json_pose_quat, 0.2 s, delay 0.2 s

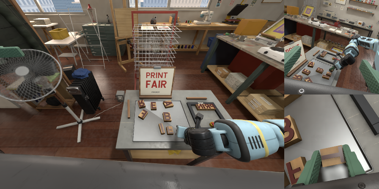R 369 -210 35, 57 -11 -81, -17 -98 1, 41. L 275 291 456, 36 -93 -7, -93 -36 -1, 110. Base. Camera 124 5 542, 71 4 -71, 6 -100 0
{"right": {"position": [0.369, -0.210, 0.035], "rotation": [0.033, 0.949, -0.080, 0.305], "gripper": 0.041}, "left": {"position": [0.275, 0.291, 0.456], "rotation": [0.384, 0.599, -0.418, 0.565], "gripper": 0.110}, "base": [0.000, 0.000, 0.000]}

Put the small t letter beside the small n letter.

{"right": {"position": [0.373, -0.212, 0.063], "rotation": [0.027, 0.950, -0.066, 0.305], "gripper": 0.032}}
